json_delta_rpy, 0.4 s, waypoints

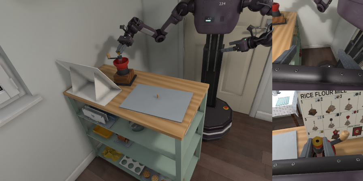R 513 -571 1122, 84 -20 -51, -23 -97 0, 27. L 289 103 1088, -31 -88 -36, -95 33 0, 110. Base. Camera 1443 98 1574, -69 -44 -58, -44 89 -15

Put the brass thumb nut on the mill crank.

{"right": {"position": {"x": 0.0, "y": 0.0, "z": -8.0}, "rotation": {"roll": 0.0, "pitch": 0.5, "yaw": -0.7}, "grip": 0.00}, "left": {"position": {"x": 0.3, "y": 0.5, "z": -0.2}, "rotation": {"roll": -0.1, "pitch": 0.0, "yaw": 0.0}}, "base": {"forward": -0.1, "left": -0.6, "turn_left": 0.0}}
